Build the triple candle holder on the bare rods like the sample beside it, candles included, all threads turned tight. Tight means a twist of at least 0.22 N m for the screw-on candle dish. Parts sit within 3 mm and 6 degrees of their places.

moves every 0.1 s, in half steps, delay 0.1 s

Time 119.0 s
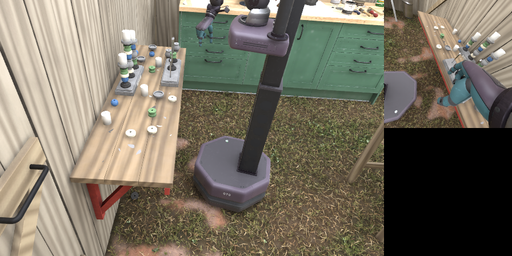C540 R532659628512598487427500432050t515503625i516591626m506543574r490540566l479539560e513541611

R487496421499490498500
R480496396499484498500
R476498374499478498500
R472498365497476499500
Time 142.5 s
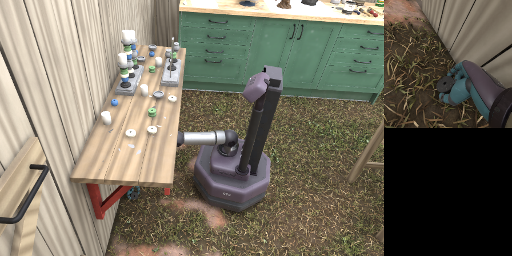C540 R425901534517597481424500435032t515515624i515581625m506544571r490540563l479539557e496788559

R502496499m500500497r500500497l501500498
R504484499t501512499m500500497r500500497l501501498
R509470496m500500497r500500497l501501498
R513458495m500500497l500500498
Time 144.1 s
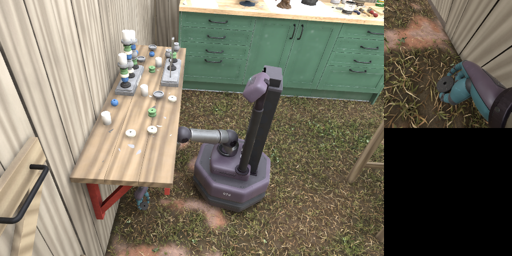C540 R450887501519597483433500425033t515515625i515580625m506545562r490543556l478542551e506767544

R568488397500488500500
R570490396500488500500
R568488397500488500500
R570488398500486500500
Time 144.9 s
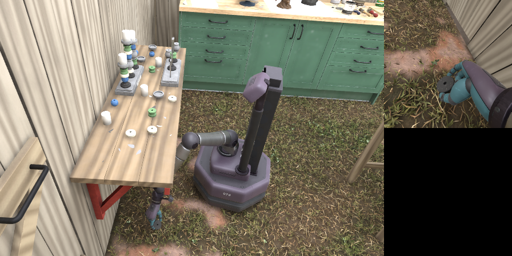C540 R475884467522597487446501416033t515515625i515580625m506545562r490543556l478542551e517762527

R601482434498488501500
R608482442500488500500
R612482446500488500500
R614482450500488500500
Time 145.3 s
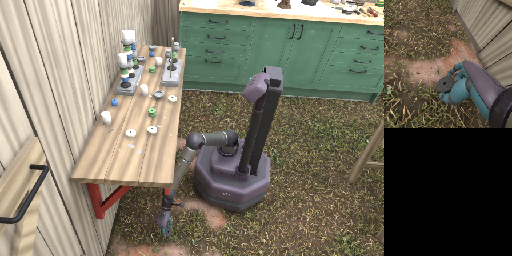C540 R493881456522597488452500412033t515515625i515580625m506545562r490543556l478542551e524758523

R613482453500488500500t502512498i500488499
R612482451499488498500
R612482451500488500500
R614482450500488500500
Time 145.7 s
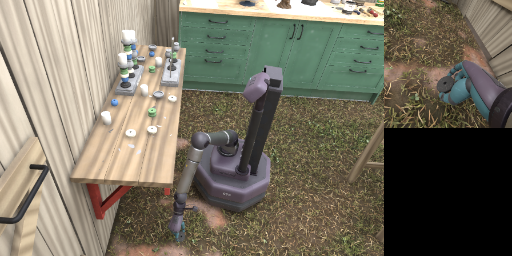C540 R510879449523597489457500410032t516515624i514581625m506545562r490543556l478542551e528754520

R614482450500488500500
R614484452500488500500
R612482451500488500500
R613482453500488500500e566490466
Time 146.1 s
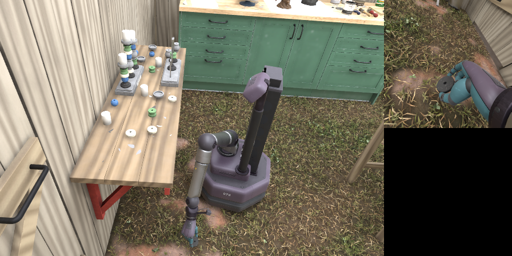C540 R532876439524597491465500406032t516515624i514581625m506545562r490543556l478542551e540751514

R607484455500488500500e563492469
R590486461
R566488471500494500500t500512499
R537492484
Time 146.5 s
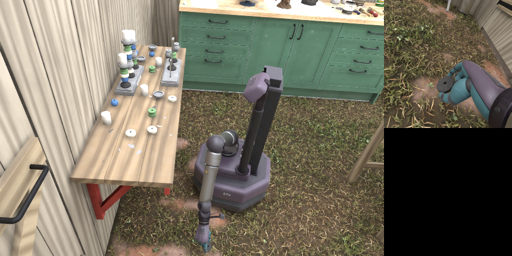C540 R547874433524597493470500405032t516515624i514581625m506545562r490543556l478542551e549750510

hold
hold
R502498499
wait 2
Rt499512498i502488499
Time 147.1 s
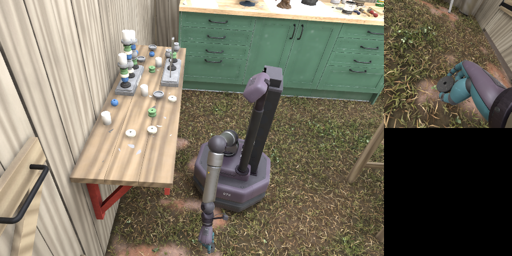C540 R551873431525597493471501404033t516515625i514581625m506545562r490543556l478542550e551749509

hold
R501500502
hold
hold
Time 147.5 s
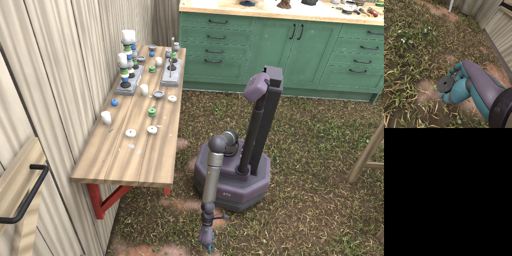C540 R551873431525597493471501404032t514515624i515581626m506545562r490543556l478542551e551749509

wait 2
R500494500
R500486500e497490499
R500476500t502512499e499478498
R500466500e500468496
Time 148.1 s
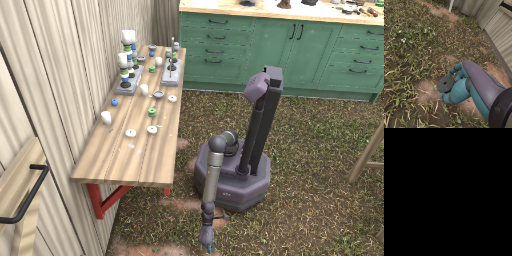C540 R551871431525597493471501404032t514515624i515581626m506545562r490543556l478542551e551748509

R500458500e501460497
R500446500e496452501
R500436500e492444507
R500434500e490442508
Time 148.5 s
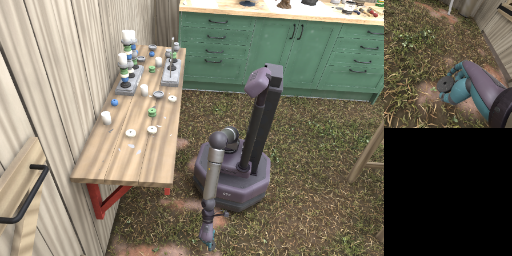C540 R551864431525597493471501404033t515515624i515581626m506545562r490543556l478542550e551742509

R501440502e495446504
R499446503e496450501
R501448502e497452499
R500448500e497450499
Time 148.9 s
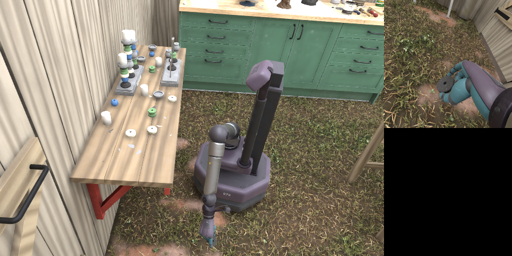C540 R551854431525597493471501404033t515515624i515581626m506545562r490543556l478542551e550732510

R500446500e497448499
R500444500e497448499
R500446500e499448498
R501446502e499448498
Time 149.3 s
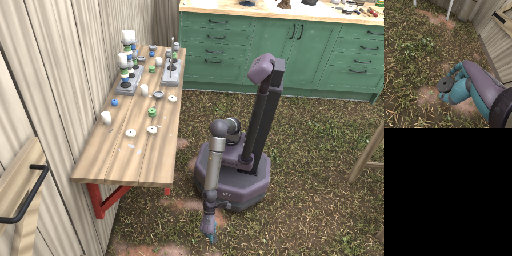C540 R551844431525597493471501404033t515515624i515581626m506545562r490543556l478542550e550720510

R501444502e499448498
R501446502e499448498
R500444500e499448498
R500444500e497448499
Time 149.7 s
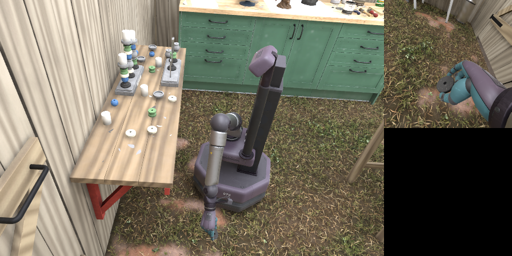C540 R551835431525597493471501404033t515515624i515581626m506545562r490543556l478542550e550713510

R500442500e498446501
R501442502e496448501
R501448502e499450498
R501446502e497450499
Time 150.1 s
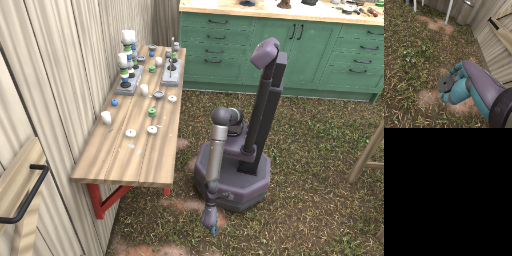C540 R551826431525597493471501404033t515515624i515581626m506545562r490543556l478542551e550704510

R500448500e499450498
R500448500e499450498
R500446500e497450499
R501444502e498448501
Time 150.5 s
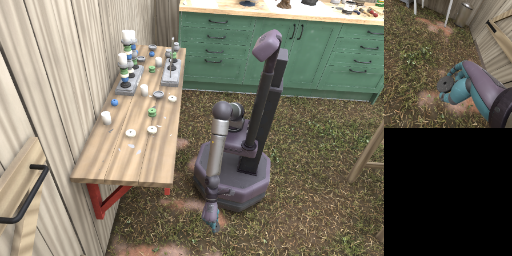C540 R551816431525597493471501404033t515515624i515581626m506545562r490543556l478542551e550693510

R501446502t502512499i500488499e497450499
R501448502e499450498
R501452502e500452496
R500456500e505456492
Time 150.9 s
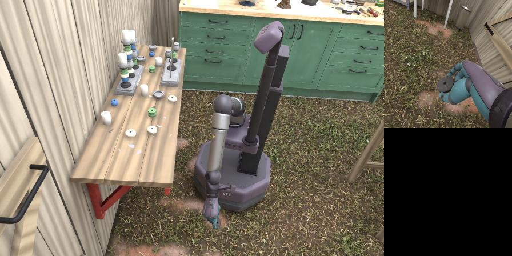C540 R551807431525597493471501404032t516515625i514581625m506545562r490543556l478542551e551684509

R501464502e505464492
R503474501e502476495
R503486501e499488498
Re497498499
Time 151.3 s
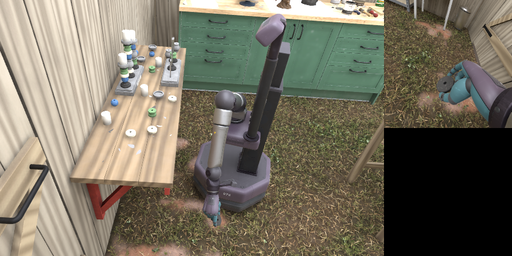C540 R551802431525597493471501404032t516515625i514581625m506545562r490543556l478542550e551679508

hold
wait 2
R500492500t500512498i502487499
R500486500e498490501
R501476502e500480500
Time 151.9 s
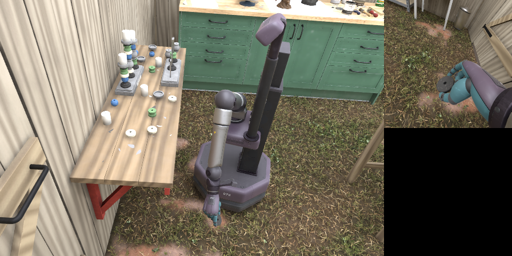C540 R551802431525597493471501404032t516515625i515581626m506545562r490543556l478542550e551678509

R501466502e501468497
R501456502e499460498
R501448502e496452501
R501438502e491446505
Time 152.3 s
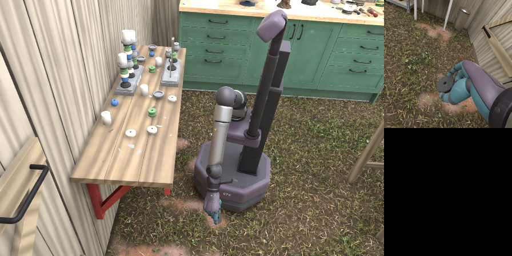C540 R551797431525597493471501404032t515515624i515581626m506545562r490543556l478542550e551673509

R501436502e490444508
R500440500e493446505
R501446502e496452500
R500448500e497452499
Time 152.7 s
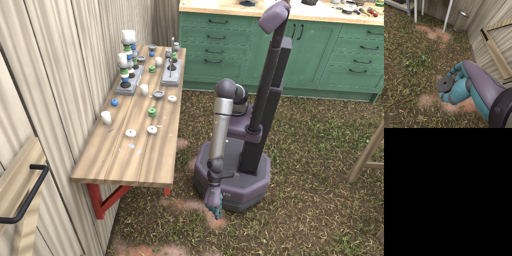C540 R551787431525597493471501404032t515515624i515581626m506545562r490543556l478542550e551663510

R501446502e496450500
R501446502e497450499
R501444502e496448501
R501446502e497450499
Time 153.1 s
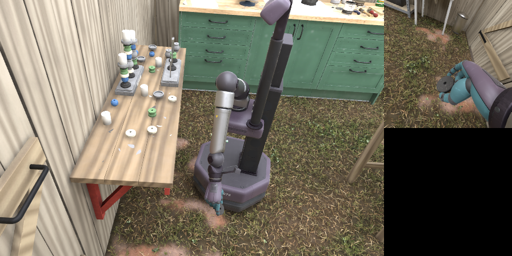C540 R551777431525597493471501404032t515515624i515581626m506545562r490543556l478542550e550654510

R501444502e497450499
R501448502e499450498
R501450502e499452498
R501448502e496452500
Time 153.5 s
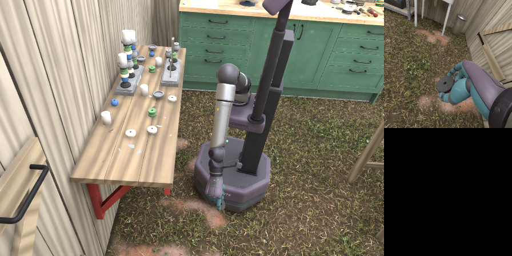C540 R551767431525597493471501404032t515515624i515581626m506545562r490543556l478542550e551643510

R500446500e497452499
R500444500e496450501
R501448502e497452499
R501448502e497450499
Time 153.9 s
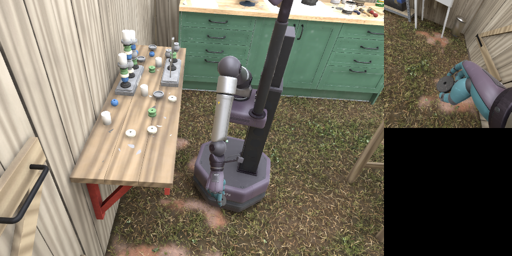C540 R551758431525597493471501404032t515515624i515581626m506545562r490543556l478542550e550634510

R501448502e499450498
R501446502e497450499
R501444502e496450501
R501446502e496452500
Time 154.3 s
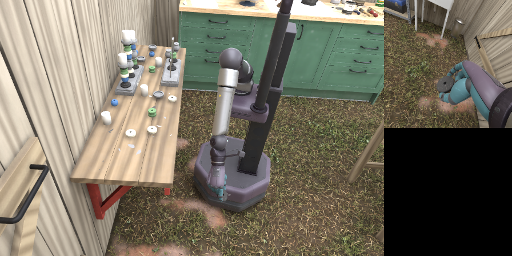C540 R551749431525597493471501404032t515515624i515581626m506545562r490543556l478542550e550625510

R501448502e497452499
R501448502e497452499
R501450502e499452498
R501448502e497452499
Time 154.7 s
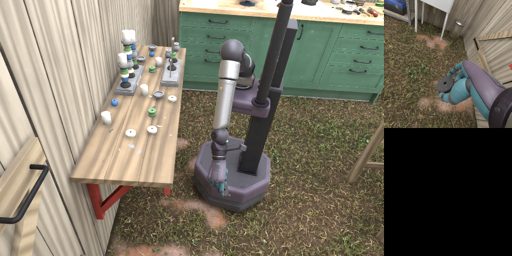C540 R551740431525597493471501404032t515515624i515581626m506545562r490543556l478542550e550616510

R503452501e500454496
R503458501e503458492
R501468502e505468490
R501478502e502480493
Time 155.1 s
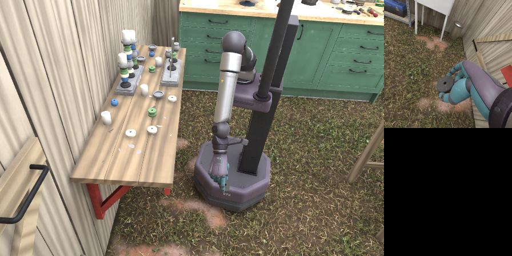C540 R551733431524597493471501404032t515515624i515581626m506545562r490543556l478542550e551610509

hold
hold
hold
hold
R501492502
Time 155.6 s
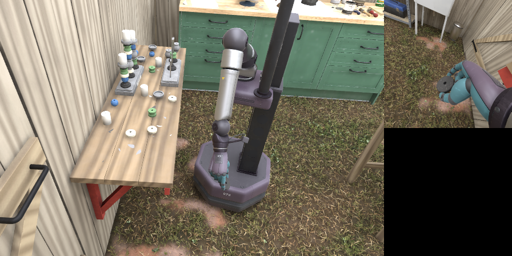C540 R551731431525597493471501404032t515515624i515581626m506545562r490543556l478542550e551607508

R501484502e497488499
R501472502e497476499
R503462501e499466496
R503454501e497458499
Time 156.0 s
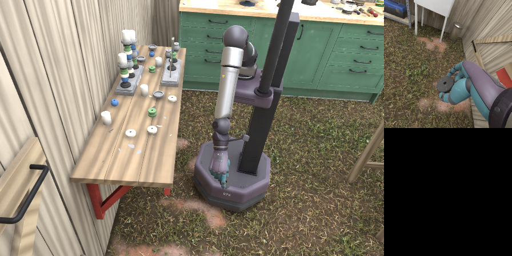C540 R551727431525597493471501404032t515515624i515581626m506545562r490543556l478542551e551603509

R501444502e494450502
R501434502e492444507
R501438502e491446505
R501442502e493448503
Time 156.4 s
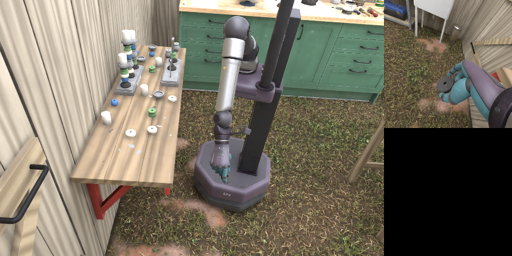C540 R551718431525597493471500404032t515515624i515581626m506545562r490543556l478542550e551596509

R501444502e494448502
R501446502e496450500
R501446502e497450499
R501446504e497450499
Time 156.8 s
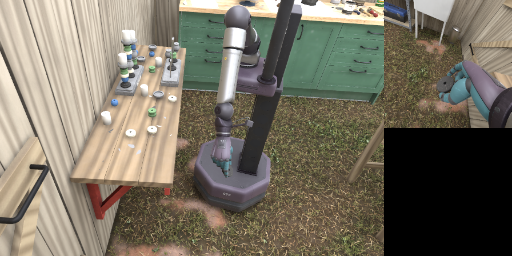C540 R551708431525597493471501404032t515515624i515581626m506545562r490543556l478542550e550584510

R501448502e497450499
R501446502e496450500
R501444502e496448500
R501442502e496446501
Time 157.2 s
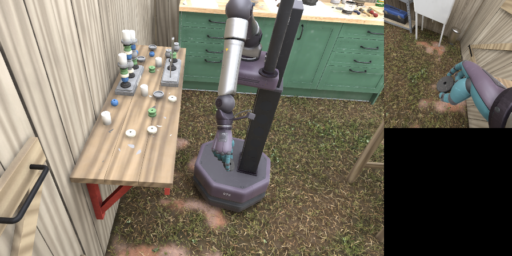C540 R551698431525597493471501404032t515515624i515581626m506545562r490543556l478542550e550575510

R501444504e498448501
R501448504e497452499
R501446502e496452500
R501448502e497452499
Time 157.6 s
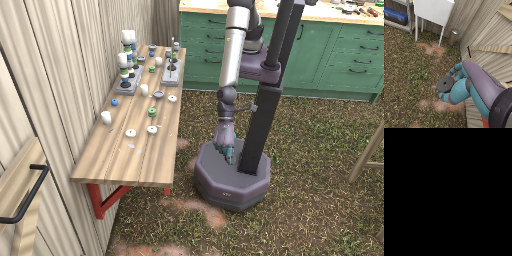C540 R551690431525597493471501404032t515515624i515581626m506545562r490543556l478542550e551568510

R501450502e497454499
R501450502e497454499
R501448502e496452500
R501446502e497450499
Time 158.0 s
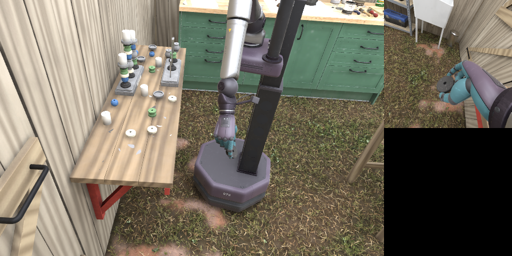C540 R551680431525597493471501404032t515515624i515581626m506545562r490543556l478542550e551557510

R501446504t499512498e496450500
R503446503e497450499
R503448503e497452499
R501448502e497452499
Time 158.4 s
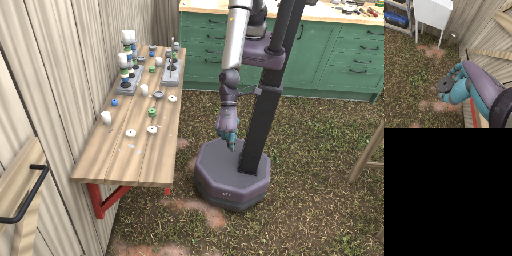C540 R551672431525597493471501404032t514515624i515581626m506545562r490543556l478542550e550550510

R501448502e497452499
R501448502t502512499e497452497
R501454502e502456493
R501464502e503462490
